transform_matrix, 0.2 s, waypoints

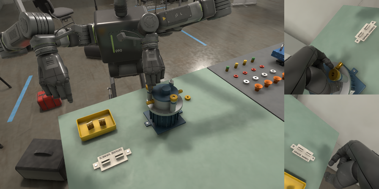R 565 -220 1049, 0 1 -100, 97 26 0, 7, tips 15 31 124, 15 63 125, 6 44 74, -10 40 66, -22 39 60. L 479 52 980, 0 0 -100, -100 5 0, 20, tips 15 -22 125, 15 -71 126, 6 -43 73, -10 -40 65, -21 -39 58. Base. Camera 1037 -51 1417, -76 10 -65, 17 98 -5
right matrix: -0.260 0.966 -0.002 0.565 0.966 0.260 0.006 -0.220 0.006 0.000 -1.000 1.049; gripper: 0.007; thumb: 0.015 0.031 0.124; index: 0.015 0.063 0.125; middle: 0.006 0.044 0.074; ring: -0.010 0.040 0.066; little: -0.022 0.039 0.060
left matrix: -0.053 -0.999 -0.003 0.479 -0.999 0.053 -0.004 0.052 0.004 0.003 -1.000 0.980; gripper: 0.020; thumb: 0.015 -0.022 0.125; index: 0.015 -0.071 0.126; middle: 0.006 -0.043 0.073; ring: -0.010 -0.040 0.065; little: -0.021 -0.039 0.058
base: 0.000 0.000 0.000

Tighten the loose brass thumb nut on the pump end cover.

right matrix: -0.260 0.966 -0.001 0.565 0.966 0.260 0.005 -0.220 0.005 0.000 -1.000 1.049; thumb: 0.014 0.031 0.125; middle: 0.006 0.043 0.073; little: -0.021 0.039 0.060
left matrix: 0.450 -0.893 -0.002 0.480 -0.893 -0.450 0.000 0.052 0.000 0.002 -1.000 0.981; thumb: 0.016 -0.022 0.125; middle: 0.006 -0.043 0.074; ring: -0.010 -0.040 0.066; little: -0.021 -0.039 0.060
